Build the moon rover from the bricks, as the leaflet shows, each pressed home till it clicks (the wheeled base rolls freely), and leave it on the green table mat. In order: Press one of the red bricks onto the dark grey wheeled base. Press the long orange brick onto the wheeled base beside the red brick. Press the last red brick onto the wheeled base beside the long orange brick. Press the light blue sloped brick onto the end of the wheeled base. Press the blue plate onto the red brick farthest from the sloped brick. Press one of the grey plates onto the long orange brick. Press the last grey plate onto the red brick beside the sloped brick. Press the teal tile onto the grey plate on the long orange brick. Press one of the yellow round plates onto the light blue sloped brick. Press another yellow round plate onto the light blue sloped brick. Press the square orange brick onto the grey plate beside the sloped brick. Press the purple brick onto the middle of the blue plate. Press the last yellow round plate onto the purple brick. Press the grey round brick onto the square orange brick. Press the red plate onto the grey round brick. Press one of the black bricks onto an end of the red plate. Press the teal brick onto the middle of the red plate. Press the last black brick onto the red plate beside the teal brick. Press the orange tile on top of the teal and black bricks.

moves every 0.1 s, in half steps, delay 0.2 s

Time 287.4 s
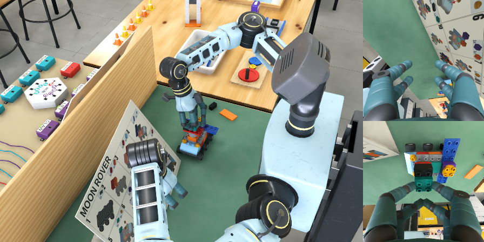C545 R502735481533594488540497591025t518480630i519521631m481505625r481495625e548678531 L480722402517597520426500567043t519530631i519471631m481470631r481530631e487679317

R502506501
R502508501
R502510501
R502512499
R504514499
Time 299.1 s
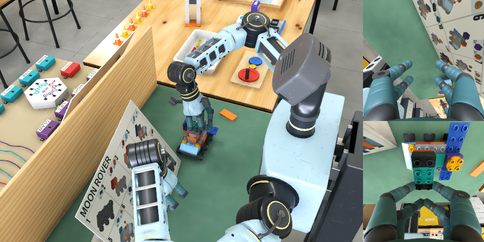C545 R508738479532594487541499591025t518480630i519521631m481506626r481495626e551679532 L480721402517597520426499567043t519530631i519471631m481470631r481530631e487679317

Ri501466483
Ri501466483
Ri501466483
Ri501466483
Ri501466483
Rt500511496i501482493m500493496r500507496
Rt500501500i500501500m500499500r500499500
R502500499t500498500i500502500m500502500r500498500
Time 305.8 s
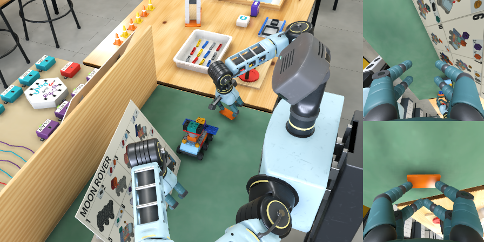C545 R536760527525594524430501571042t518471631i519530632m481505625r481494625e593694540 L480721402517597520426500567043t519530631i519471631m481470631r481530631e487679317

R467450443502588499500
R464454442500590500500
R464456442500592500500
R464458442500592500500
R462458442500592500500
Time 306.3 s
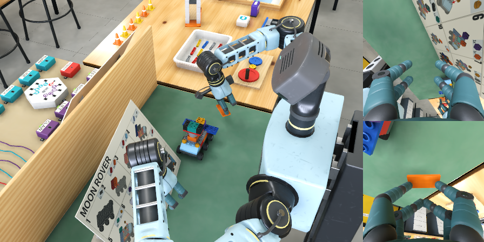C545 R529748516534594507480500598042t518471631i519530632m481505625r481494625e581688541 L480722402517597519426500567043t519530631i519471631m481470631r481530631e487679317

R460458443500592500500e474480497
R460458443498592501500
R458458443498592501500
R458458443500592500500
R456458444500592500500
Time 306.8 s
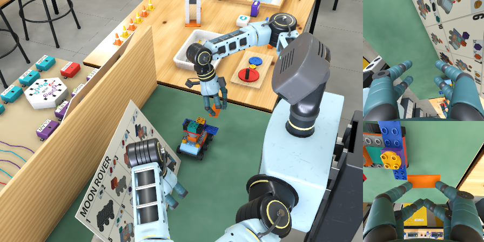C545 R522740505532594487539499592042t518471631i519530632m481505625r481494625e575685541 L480722402517597520426500567043t519530631i519471631m481470631r481530631e487679317

R454458445500592500500
R453458447501592502500e493480496
R453456447501592502500e494476495
R454456449499592502500e492478494
R454458449499592502500e492476494
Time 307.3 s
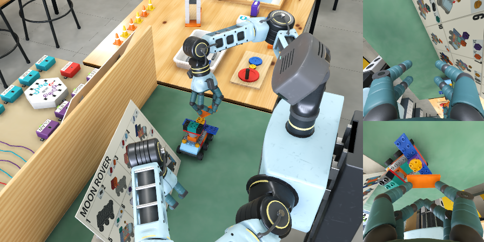C545 R511730492515594470591499542042t518471631i519530632m481505625r481494625e572681540 L480721402517597520426500567043t519530631i519471631m481470631r481530631e487679317

R452458452499592502500
R453464455499588502500
R464494463498572501500
R476528474498552501500
R487550485500530500500
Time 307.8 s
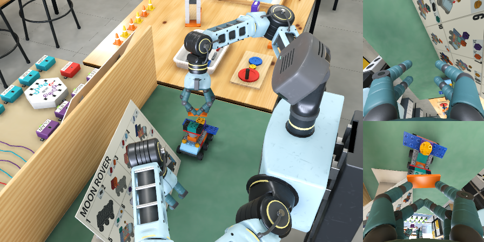C545 R501722483495594467599500484042t518471631i519530632m481505625r481494625e570677538 L480721402517597520426500567043t519530631i519471631m481470631r481530631e487679317

R496552495
R500534500
hold
hold
hold
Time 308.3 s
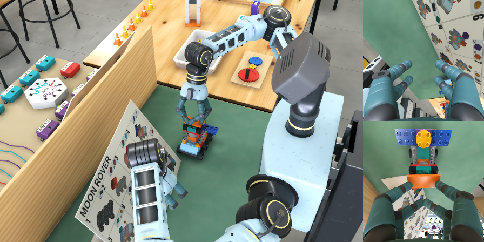C545 R497729480488594469592499461042t518471631i519530632m481505625r481494625e568678538 L480722402517597520426500567043t519530631i519471631m481470631r481530631e487679317

R504500499
hold
R502500499
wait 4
R502502499502502499500
R502504499502504499500
R502506499502504499500
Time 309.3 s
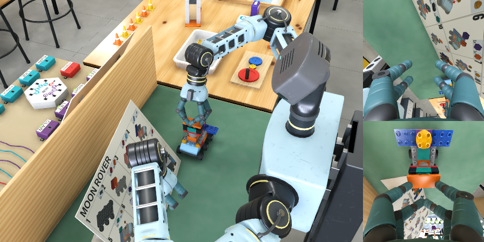C545 R497730480487594469592499461042t518471631i519530632m481505625r481494625e568678538 L480721402517597520426500567043t519530631i519471631m481470631r481530631e487679317

hold
R502504499
R502504499
R502508499
R502510499
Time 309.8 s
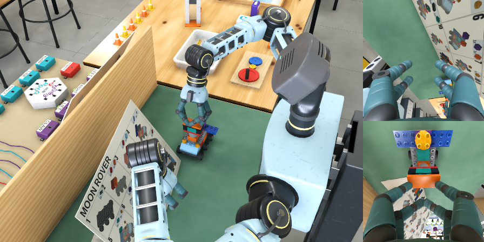C545 R497732480487594470591499459042t518471631i519530632m481505625r481494625e568678538 L480721402517597520426500567043t519530631i519471631m481470631r481530631e487679317

R501512498
R501516498
R501520498
R502524499
R502522499499500496500
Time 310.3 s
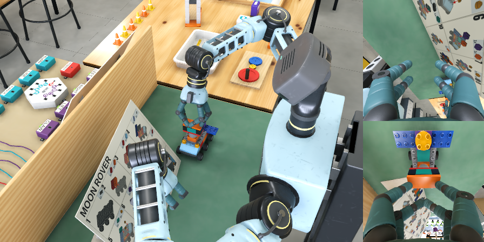C545 R497732479487595470591500459042t518472631i519530632m481505625r481494625e568678538 L480721402517597520426499567043t519530631i519471631m481470631r481530631e487679317

R502518499496500495500
hold
R502516499
R504508501498500501500
R505500503501500504500e508494500
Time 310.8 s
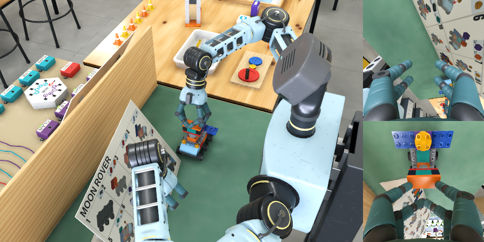C545 R497733479489595470591498459042t518472630i519530632m481505625r481494625e567679538 L480722402517597520426499567043t519530631i519471631m481470631r481530631e487679317

hold
R504498501
hold
hold
hold
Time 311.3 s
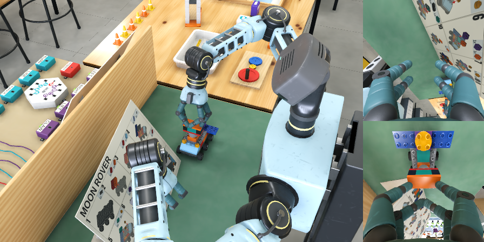C545 R497733480487595471591499459042t518472630i519530632m481505625r481494625e568678538 L480722402517597520426500567043t519530631i519471631m481470631r481530631e487679317

Rm500487492
R502498499t501522494i500465487m500493496r500507496
R501494498t501508498i500483495m500510503r500490503
R501492498t500495501i500502499m500527506r500473506
R502488499t500492501i500507500m500530506r500470506
R502488499t500491501i500508500
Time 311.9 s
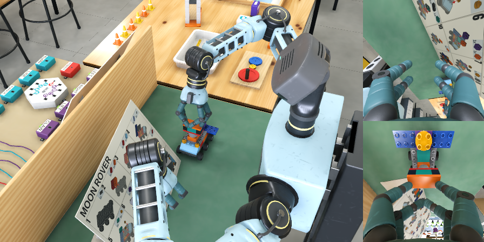C545 R497733480487595470591500459043t519471630i519530632m481509626r481491626e568678538 L480721402517597520426500567043t519530631i519471631m481470631r481530631e487679317

Rt500495500
Ri500503500
R502498499
hold
hold
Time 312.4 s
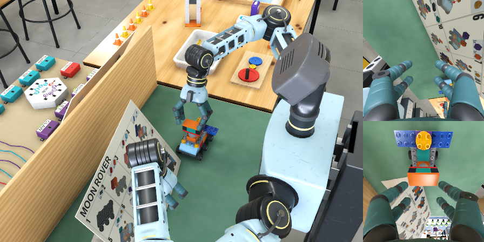C545 R497731479487595470591500459057t518463631i519537631m481536631r481464631e568677538 L480721402517597520426500567043t519530631i519471631m481470631r481530631e487679317

R504496499498500501500t500512500i500488500m500488500r500512500
R504494499497500503500
R504494499t500512500i500488500m500488500r500512500
R504494499497500503500t500512500i500487500m500487500r500513500
Rt500507500i500493500m500493500r500507500
Rt500507498i500488497m500488497r500512497
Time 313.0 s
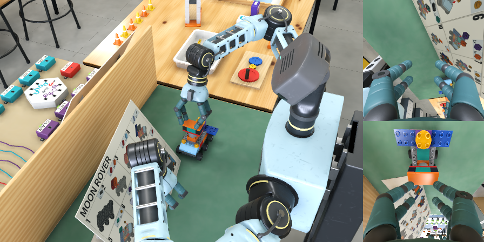C545 R497730479486594469591500459030t518477631i519524632m481523632r481477631e569678538 L480721402517597520426500567043t519530631i519471631m481470631r481530631e487679317

R502500499t500505500i500495500m500495500r500505500
R502502499t500507498i500489496m500489496r500511496
R502504499t500515494i500479490m500479490r500521490
R502504499t500503499i500495499m500495499r500505499
R502506499t500496502i500506503m500507503r500493503
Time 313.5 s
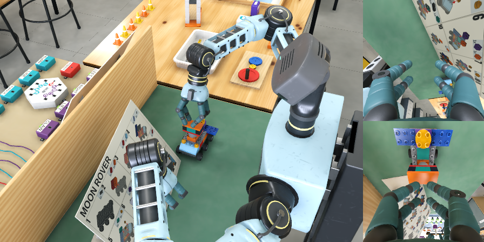C545 R497730479486594468591500459008t518487630i519512629m481511629r481489629e569678538 L480721402517597520426500567043t519530631i519471631m481470631r481530631e487679317

R502506499
R502506499t500496502
R502506499
R504510499
R504512499
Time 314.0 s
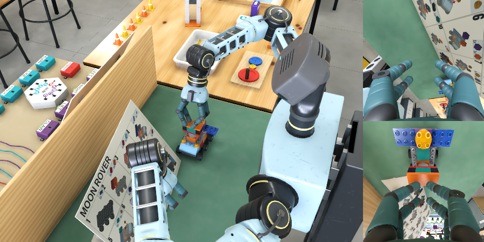C545 R497731479486594468591500459011t518486631i519514631m481514631r481486631e569678538 L480721402517597520426500567043t519530631i519471631m481470631r481530631e487679317

R502512499
R501516498
R501520498
R501524498499500498500i500501501
hold
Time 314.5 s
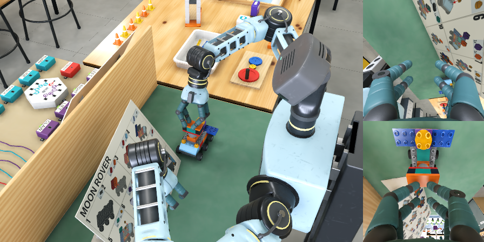C545 R497732479485594469591501459012t518486631i519514630m481514631r481486631e569678538 L480721402517597520426499567043t519530631i519471631m481470631r481530631e487679317

Rt500501500i500498500m500497499r500503499
Rt500505499i500493498m500491497r500509497
Rt500509497i500487495m500486494r500514494
R502522499t501510496i500485494m500485493r500515493
Rt501507498i500490496m500491496r500509496
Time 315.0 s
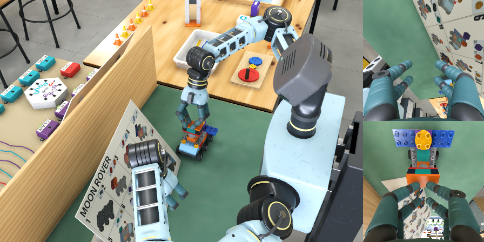C545 R497733479485594470591501459004t518488629i519509628m481507628r481492628e568678538 L480722402517597520426499567043t519530631i519471631m481470631r481530631e487679317

R508506498t501502501i500498500m500495498r500505498
R508494500t501500502i500500501m500496499r500503499
R506490500i500500501m500497500
R504488501t500499501i500501501m500499500r500500501
Rt500494503i500509504m500508503r500492503
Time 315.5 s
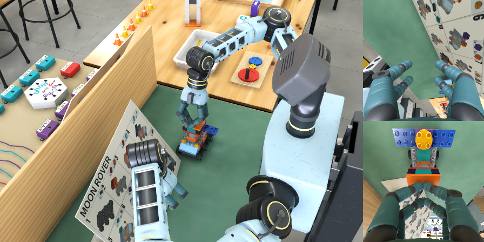C545 R497733479486594470591501459000t518491628i519505627m481506628r481494628e568679538 L480722402517597520426499567043t519530631i519471631m481470631r481530631e487679317

Ri500509503
hold
R502498499
hold
hold
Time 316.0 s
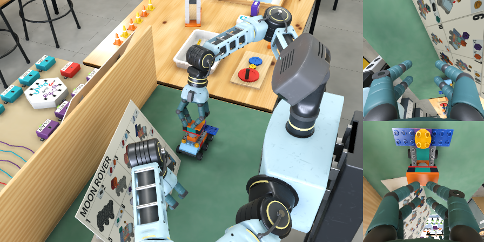C545 R497731479486594469591500459012t518486631i519514631m481514631r481486631e569678538 L480721402517597520426500567043t519530631i519471631m481470631r481530631e487679317

Rt500489500i500511500m500512500r500488500
R501498498t500477500i500523500m500524500r500476500
Rt500469500i500533500m500534500r500466500
R501494498t500466500i500535500m500535500r500465500
R504480499t500477499m500525499
R509462502
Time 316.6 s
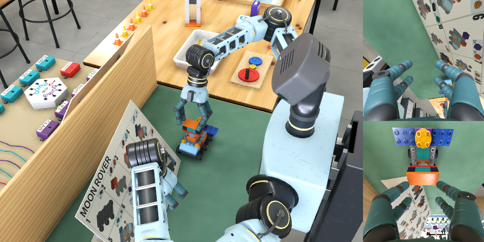C545 R497731479486594469591500459062t518460632i519538632m481539632r481461632e569678538 L480721402517597520426500567043t519530631i519471631m481470631r481530631e487679317

R526446511
R547440524
R571444535
R588454545
R595462547
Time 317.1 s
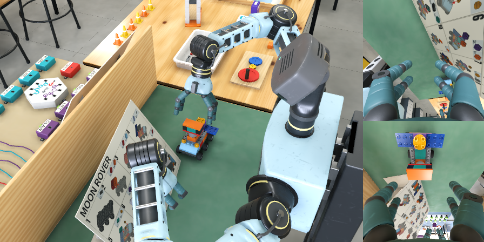C545 R501722481485594469591500459099t518442631i519558631m481558631r481442631e573677539 L480722402517597520426500567043t519530631i519471631m481470631r481530631e487679317

R593466546
R575474536
R555482525
R531490514
R516494506
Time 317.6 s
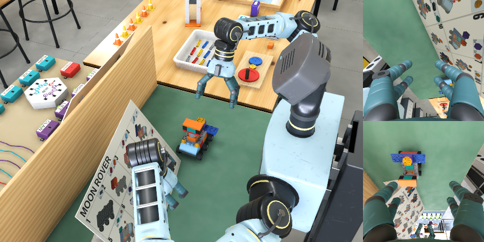C545 R520714491485594468591501459099t518442631i519558631m481558631r481442631e594685540 L480721402517597520426500567043t519530631i519471631m481470631r481530631e487679317

hold
hold
hold
hold
hold
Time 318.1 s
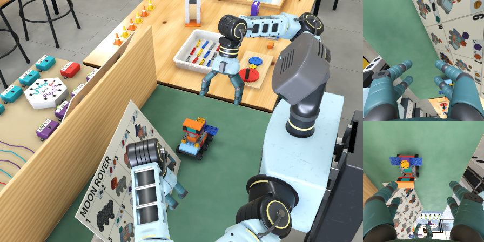C545 R522714492486594468591500459099t518442631i519558631m481558631r481442631e596686539 L480721402517597520426500567043t519530631i519471631m481470631r481530631e487679317

hold
hold
hold
hold
hold
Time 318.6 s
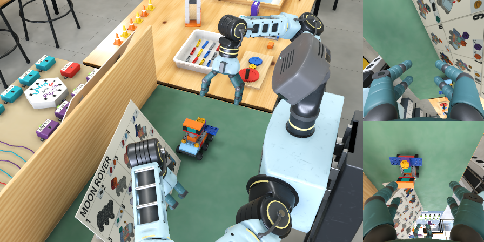C545 R522714492486594469591500459099t518442631i519558631m481558631r481442631e596686539 L480721402517597520426500567043t519530631i519471631m481470631r481530631e487679317

done
